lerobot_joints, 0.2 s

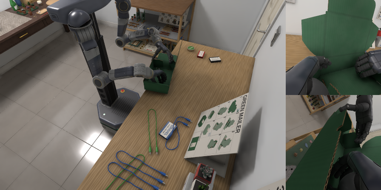R joints 29 26 -36 93 51 -83 -88, 511 -100 23, 47 4 -88, -8 100 0, 20, tips 15 30 122, 21 64 124, 4 67 124, -13 70 122, -27 73 109. L joints 33 -6 -28 115 45 -63 5, 447 64 68, 14 -75 -64, -99 -5 -16, 96, tips 15 20 118, 21 -114 119, 4 -115 121, -10 -117 115, -30 -117 92. Torso joints 632. Base. Camera 810 -815 848, -33 54 -77, 88 47 -5
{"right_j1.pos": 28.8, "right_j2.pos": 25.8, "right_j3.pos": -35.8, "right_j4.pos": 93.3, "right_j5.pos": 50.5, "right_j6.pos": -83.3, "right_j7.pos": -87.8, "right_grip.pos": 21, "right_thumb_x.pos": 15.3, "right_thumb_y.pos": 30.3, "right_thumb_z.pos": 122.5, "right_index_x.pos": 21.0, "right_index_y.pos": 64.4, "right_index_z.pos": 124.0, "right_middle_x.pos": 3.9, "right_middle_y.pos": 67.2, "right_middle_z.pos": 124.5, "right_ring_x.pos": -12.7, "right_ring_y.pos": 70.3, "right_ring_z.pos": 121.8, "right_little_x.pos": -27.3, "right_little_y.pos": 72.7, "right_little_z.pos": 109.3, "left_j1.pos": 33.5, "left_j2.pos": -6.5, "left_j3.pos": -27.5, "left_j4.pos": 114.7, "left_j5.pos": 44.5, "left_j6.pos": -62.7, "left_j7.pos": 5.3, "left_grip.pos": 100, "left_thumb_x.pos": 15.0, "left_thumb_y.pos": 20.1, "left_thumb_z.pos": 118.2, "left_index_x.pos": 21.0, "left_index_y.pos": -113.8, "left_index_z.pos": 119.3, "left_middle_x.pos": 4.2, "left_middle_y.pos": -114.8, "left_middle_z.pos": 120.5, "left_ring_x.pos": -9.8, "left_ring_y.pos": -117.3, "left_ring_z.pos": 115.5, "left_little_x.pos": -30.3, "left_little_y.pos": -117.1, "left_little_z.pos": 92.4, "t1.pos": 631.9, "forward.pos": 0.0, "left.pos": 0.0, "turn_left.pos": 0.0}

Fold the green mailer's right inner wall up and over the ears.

{"right_j1.pos": 28.8, "right_j2.pos": 25.8, "right_j3.pos": -35.8, "right_j4.pos": 93.0, "right_j5.pos": 50.6, "right_j6.pos": -83.3, "right_j7.pos": -88.0, "right_grip.pos": 15, "right_thumb_x.pos": 16.3, "right_thumb_y.pos": 34.3, "right_thumb_z.pos": 122.5, "right_index_x.pos": 21.0, "right_index_y.pos": 63.3, "right_index_z.pos": 124.0, "right_middle_x.pos": 3.8, "right_middle_y.pos": 65.5, "right_middle_z.pos": 124.3, "right_ring_x.pos": -12.7, "right_ring_y.pos": 70.2, "right_ring_z.pos": 121.9, "right_little_x.pos": -27.5, "right_little_y.pos": 73.1, "right_little_z.pos": 109.2, "left_j1.pos": 33.7, "left_j2.pos": -6.5, "left_j3.pos": -27.4, "left_j4.pos": 114.2, "left_j5.pos": 44.3, "left_j6.pos": -62.6, "left_j7.pos": 6.3, "left_grip.pos": 100, "left_thumb_x.pos": 14.8, "left_thumb_y.pos": 20.7, "left_thumb_z.pos": 118.4, "left_index_x.pos": 20.9, "left_index_y.pos": -113.8, "left_index_z.pos": 119.3, "left_middle_x.pos": 3.5, "left_middle_y.pos": -114.9, "left_middle_z.pos": 120.9, "left_ring_x.pos": -22.8, "left_ring_y.pos": -121.3, "left_ring_z.pos": 114.5, "left_little_x.pos": -26.3, "left_little_y.pos": -111.1, "left_little_z.pos": 97.4, "t1.pos": 631.6, "forward.pos": 0.1, "left.pos": 0.0, "turn_left.pos": 0.0}
